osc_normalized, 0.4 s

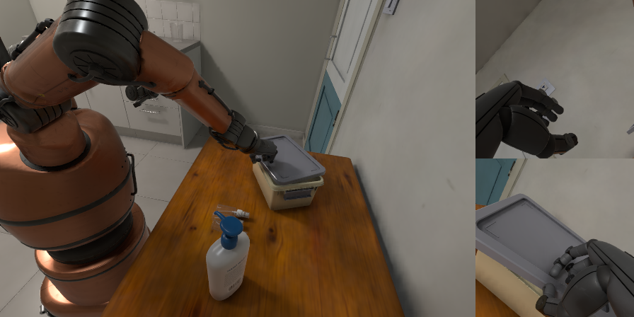R 535 -377 114, 21 17 -96, 94 -31 15, 5, tips 14 26 90, 17 49 91, 5 38 53, -8 36 47. L 436 60 198, 56 -76 -33, -19 27 -94, 28, tips 12 -19 105, 17 -60 105, 3 -59 105, -11 -60 102. Camera 130 -797 537, 48 65 -59, 83 -55 6

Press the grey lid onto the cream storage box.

[0.007, 0.001, 0.025, 0.000, 0.000, 0.000, 1.00, 0.000, 0.000, 0.000, -0.002, 0.005, 0.018, 0.000, 0.000, 0.000, 0.000, 0.000, 0.000, 0.000, 0.004, -0.002, 0.000, 0.000, 0.000, 0.30, 0.000, 0.000, 0.000, 0.000, 0.000, 0.000, 0.000, 0.000, 0.000, 0.000, 0.000, 0.000]
